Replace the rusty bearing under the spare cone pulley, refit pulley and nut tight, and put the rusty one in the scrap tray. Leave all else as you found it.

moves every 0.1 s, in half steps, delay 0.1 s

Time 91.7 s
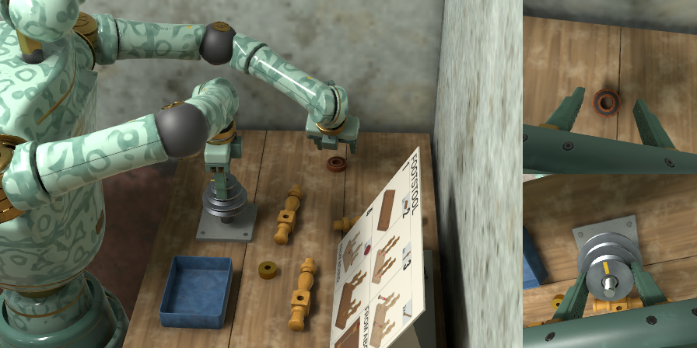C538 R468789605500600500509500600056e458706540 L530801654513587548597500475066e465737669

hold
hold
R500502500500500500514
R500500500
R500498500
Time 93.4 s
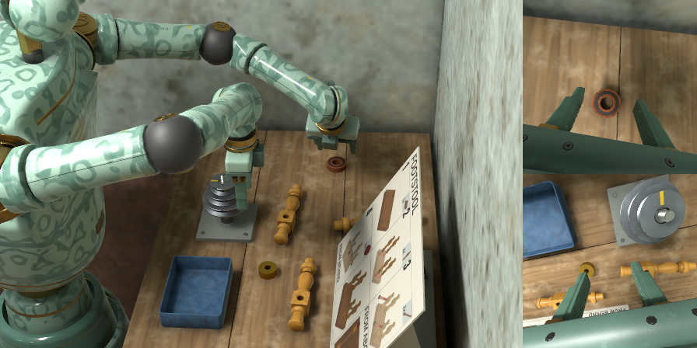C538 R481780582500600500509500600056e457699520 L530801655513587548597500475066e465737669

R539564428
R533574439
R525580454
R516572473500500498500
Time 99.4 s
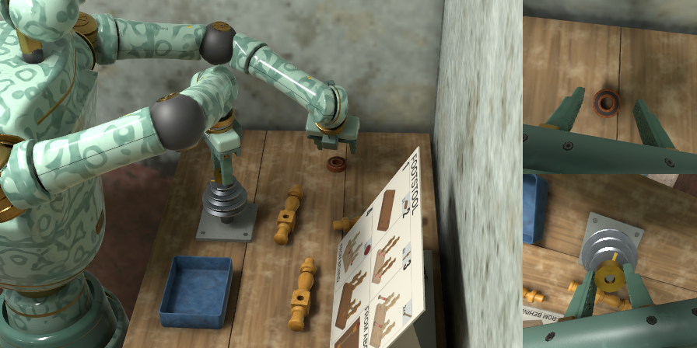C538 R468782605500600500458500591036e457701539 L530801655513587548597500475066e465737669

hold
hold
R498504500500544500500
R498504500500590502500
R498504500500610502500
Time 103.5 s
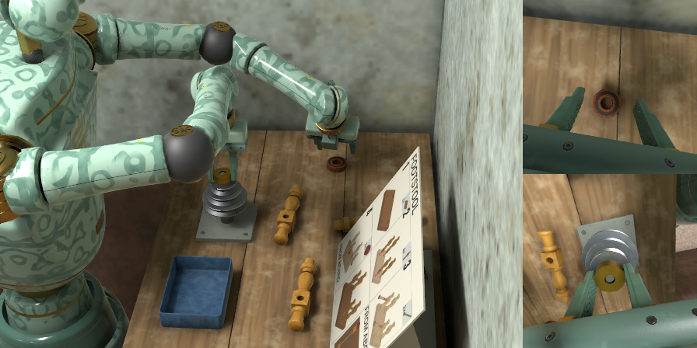C538 R468782605500600499400500508036e460714535 L530801655513587548597500475066e465737669

R498502498502472500500
R498502498500436500500
R498500500500404498500
R498500502500388498500
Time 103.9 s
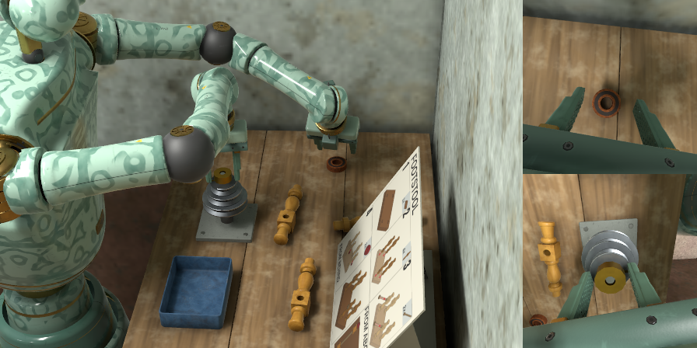C538 R468783605500600500401500486047e460714535 L530801655513587548597500475066e465737669

R498500500500386500500
R500500500500384500500
R500500500500384500500
R498498500500384498500
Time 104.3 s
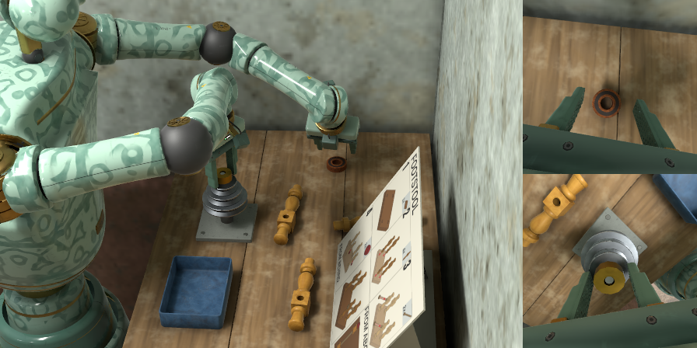C538 R468783605500600500443500418047e459710536 L530801655513587548597500475066e465737669

R498498500500384498500
R500498500500384500500
R500500500500386500500
R498500500500384500500
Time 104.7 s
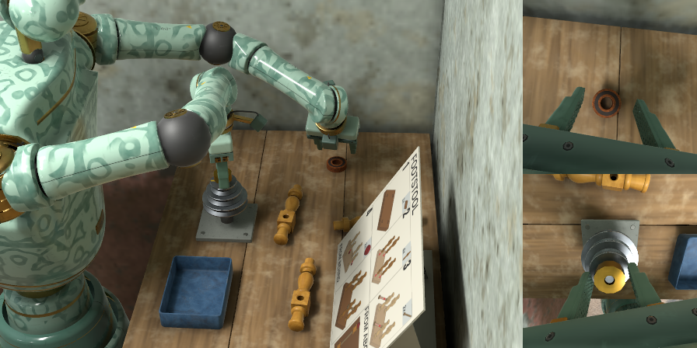C538 R468783605500600500523500403047e459707537 L530801655513587548597500475066e465737669

R498498500500384500500
R498498500500384498500
R498500500500384500500
R500500500500384500500
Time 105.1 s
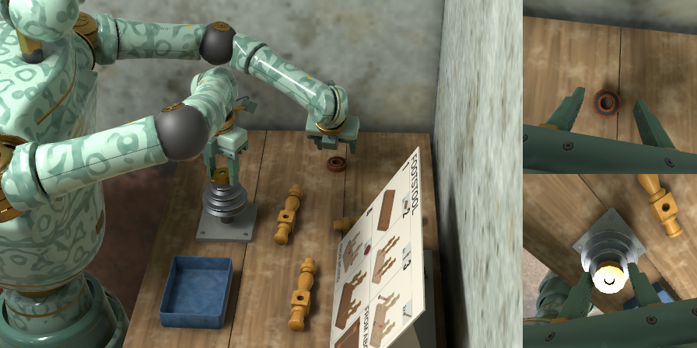C538 R468783605500600500587500452047e458705537 L530801655513587548597500475066e465737669

R500498500500386500500
R498498500502384500500
R498500500500384500500
R500500500500384498500
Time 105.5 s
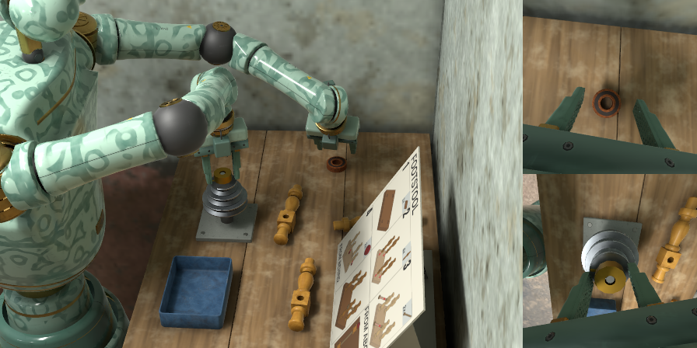C538 R468783605500600500595500533047e458703538 L530801655513587548597500475066e465737669

R500498500500384498500
R498498500500384500500
R498498500500384500500
R500500500500384500500
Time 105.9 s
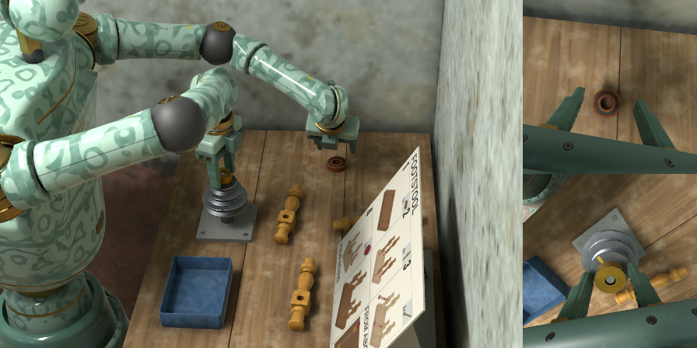C538 R468783605500600500539500592047e458702538 L530801655513587548597500475066e465737669

R500500500500392500500
R498500500500422500500
R498498500500456500477
R498498500500480500500
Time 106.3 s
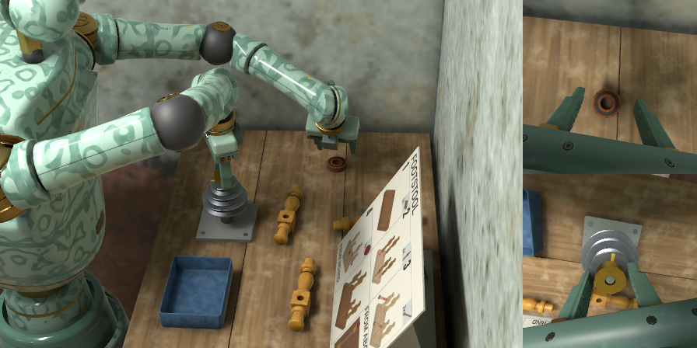C538 R468783605500600500472500596047e457701539 L530801655513587548597500475066e465737669

R500498500500498500500
R500498500500542500500
R500498500500586500500
R500498500500608500500
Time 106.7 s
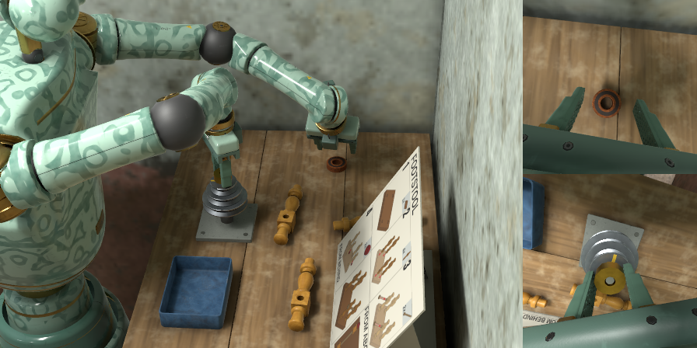C538 R468783605500600500470500595037e457701539 L530801655513587548597500475066e465737669

R500498498500610500500
R500498498500610500500
R500498498500612500500
R500498498500612502500
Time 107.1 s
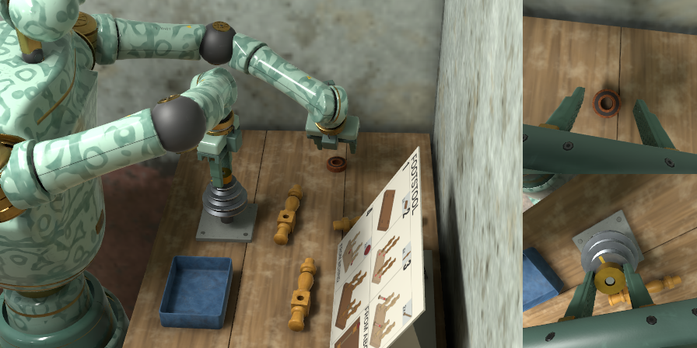C538 R468783605500600501546499589037e458702538 L530801655513587548597500475066e465737669

R500498498500612502500
R498498498500612502500
R498498498500612502500
R498498498500612502500
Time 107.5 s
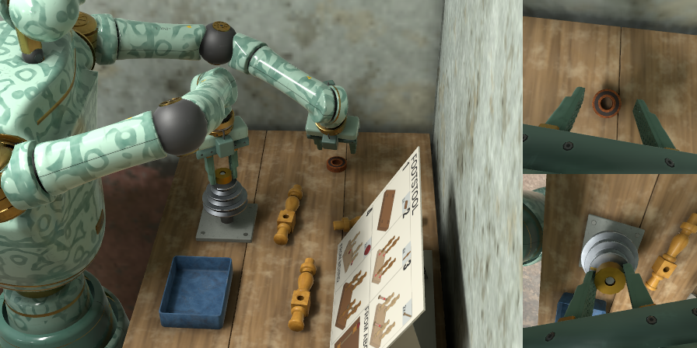C538 R468783605500600501593500538037e458703538 L530801655513587548597500475066e465737669

R498498498500612502500
R498498498500612502500
R498498498500612502500
R498498498500612502500
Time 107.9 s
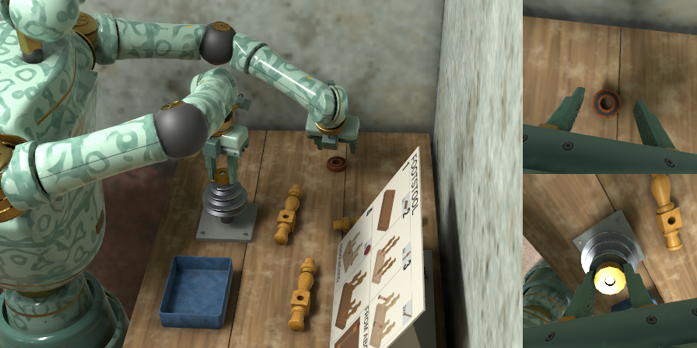C538 R468783605501600500587500451036e458704537 L530801655513587548597500475066e465737669

R498498498500612502500e504516491
R498498498500612502500
R498498498500612500500
R498498500500612500500
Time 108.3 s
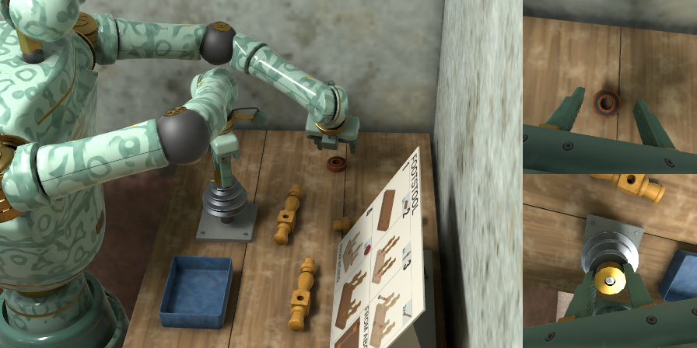C538 R468783605500600500524500403036e459707537 L530801655513587548597500475066e465738669

R498498500500612500500
R498498500502612500500
R498498500502610500500
R498498500502610500500
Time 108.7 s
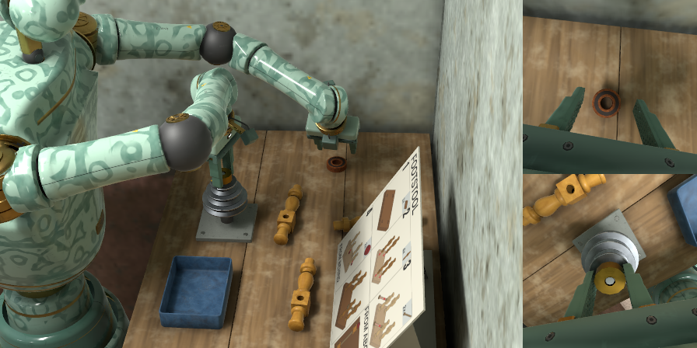C538 R468783605500600500447500415036e459710536 L530801655513587548597500475066e465737669

R498498500500612500500
R498498500500612502500
R498498500502604500500
R498498500502566500500
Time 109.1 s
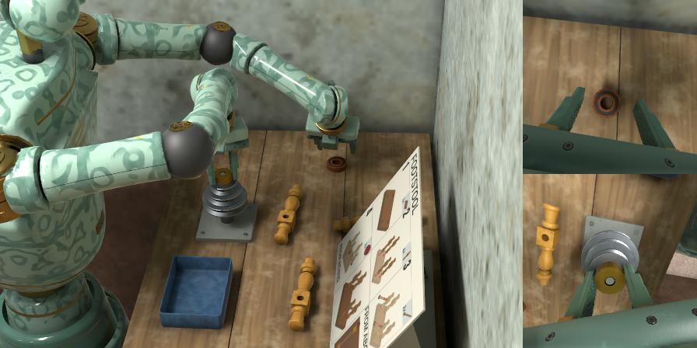C538 R468784605500600500402500480036e460713535 L530801655513587548597500475066e465737669

R498498500500526502500
hold
hold
R500498500500488500511
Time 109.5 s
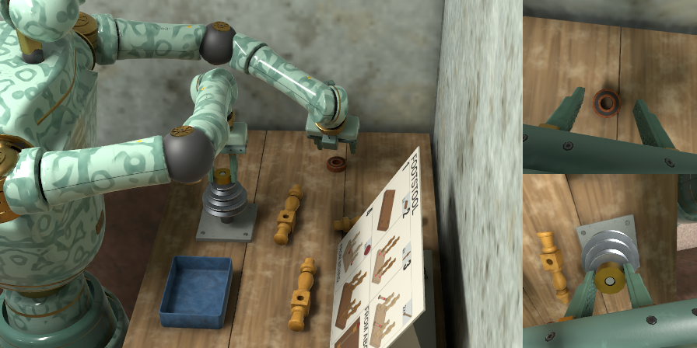C538 R468784605500600500400500509036e460715535 L530801655513587548597500475066e465737669

R500498500500472500500
R498498500500440500500
R498498500500410500500
R498498500500396500500
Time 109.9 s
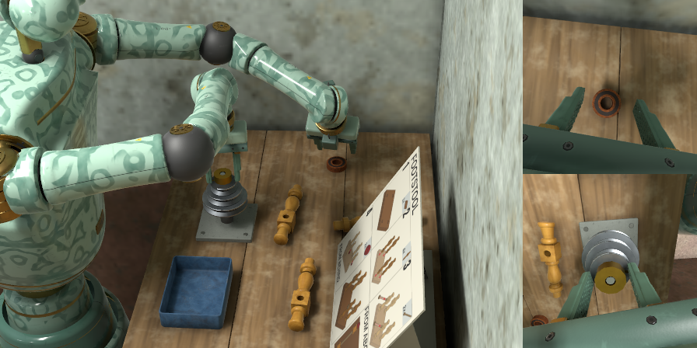C538 R468783605500600500401500488047e460713535 L530801655513587548597500475066e465737669

R498498500500392500500
R498500500500392500500
R500500500500392500500
R500500500500392498500
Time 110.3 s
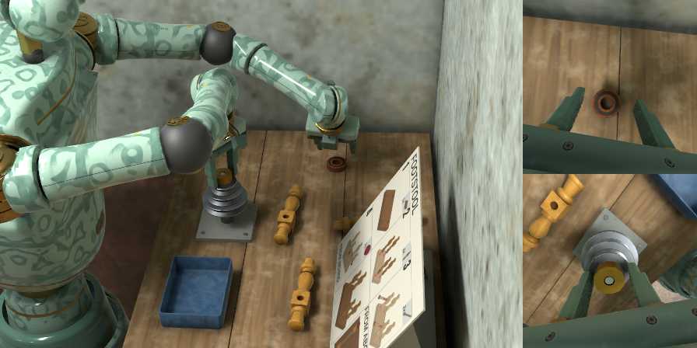C538 R468783605500600500430500428047e459710536 L530801655513587548597500475066e465737669

R498498500500392498500
R498498500500392500500
R498498500500392500500
R500500500500392500500
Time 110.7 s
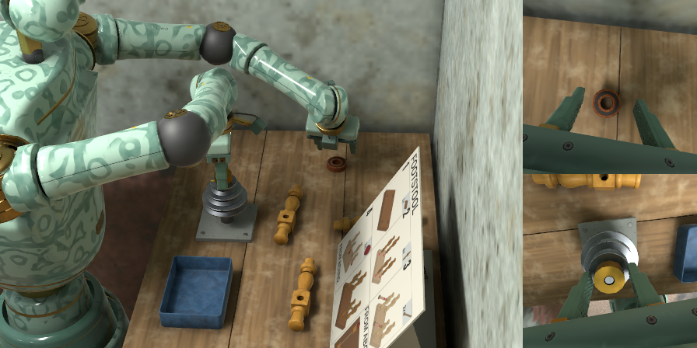C538 R468783605500600500510500401047e459707537 L530801655513587548597500475066e465737669

R498498500500392500500
R498498500500392500500
R498500500502392500500
R500500500502392500500
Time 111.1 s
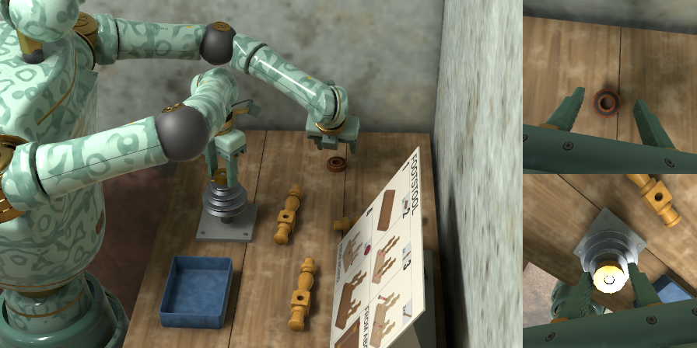C538 R468783605500600500577500437047e458705537 L530801655513587548597500475066e465737669

R500498500500394498500
R500498502500392498500
R498498500500392500500
R498500500500392500500
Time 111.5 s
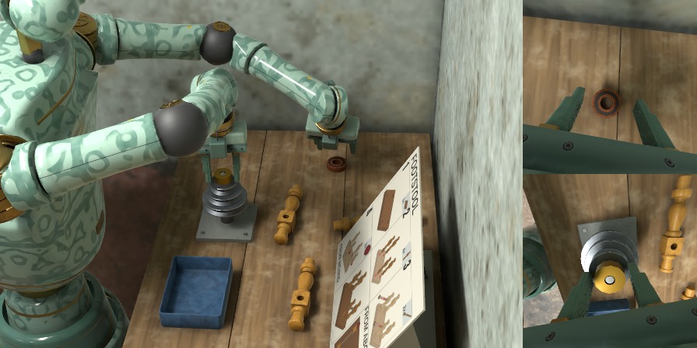C538 R468783605500600500600500499047e458703538 L530801655513587548597500475066e465737669

R498500500500392500500
R500498500500392498500
R500498500500394498500
R498498500500392500500
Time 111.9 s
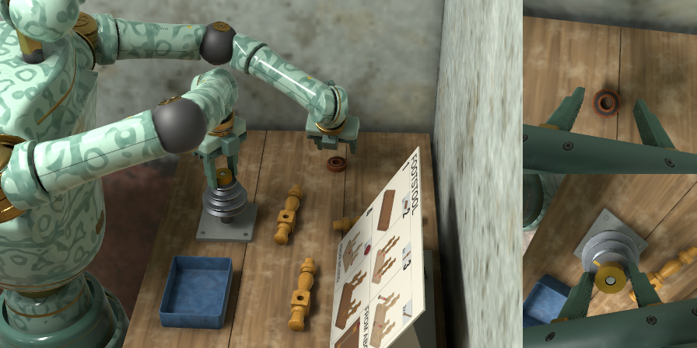C538 R468783605500600500564500577047e458702538 L530801655513587548597500475066e465737669

R498500500500392500500
R500500500500392500500
R498500500500398500500
R498498500500426500500
